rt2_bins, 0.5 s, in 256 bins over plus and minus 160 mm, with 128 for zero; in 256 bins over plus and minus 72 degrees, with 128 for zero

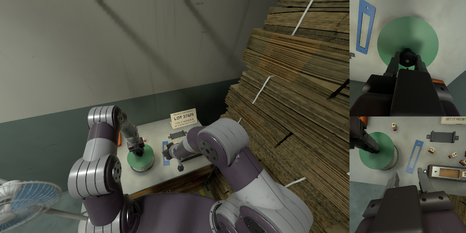R 388 46 223, 46 33 -83, 58 -81 0, 52. L 424 251 141, 0 0 -100, -44 90 0, 42. Base. Camera 24 3 875, 72 1 -70, 1 -100 0

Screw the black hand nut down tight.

0 128 128 128 128 128 128 113 128 128 128 129 128 202 97 128 128 128
